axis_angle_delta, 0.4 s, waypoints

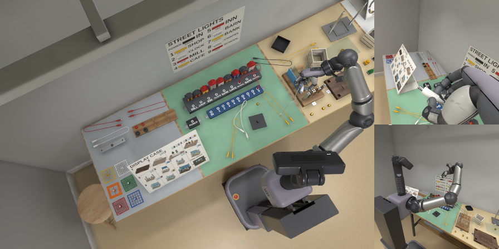R 358 -224 585, -39 48 -79, 78 63 0, 1, tips 16 29 90, 16 47 91, 6 38 53, -9 37 47. Base. Camera 129 319 1687, 28 -4 -96, -45 -89 -9

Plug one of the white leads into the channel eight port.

gripper: 0.0; thumb: 0.1 0.9 -0.5; index: 0.2 -0.8 -0.5; middle: 0.0 0.0 0.0; ring: 0.0 0.0 0.0
base: 0.0 0.0 0.0
